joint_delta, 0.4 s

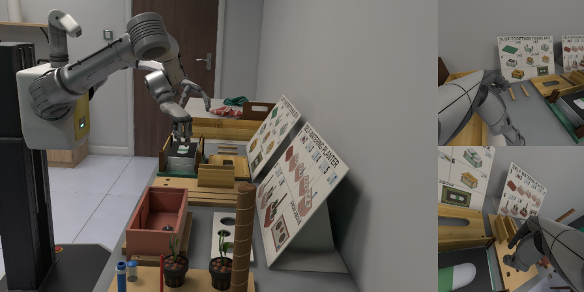R joints 117 49 -102 120 -97 92 -42, 502 -138 141, 5 -4 -100, 68 -73 7, 7, tips 16 34 134, 17 67 135, 7 47 80, -11 43 71. L joints 52 98 -57 109 -55 35 -166, 554 301 176, -6 -58 -81, -99 12 -1, 104, tips 8 13 132, 25 -114 134, 7 -114 134, -11 -116 130. Torso joints 571. Base. Camera 492 -1413 539, 11 95 -30, 99 -9 5

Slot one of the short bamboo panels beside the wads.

R475514459408530525535499t500500500i500500500m499500500r500500499 L500500500500500501500500t500500500m500500500r500500500 B500500500
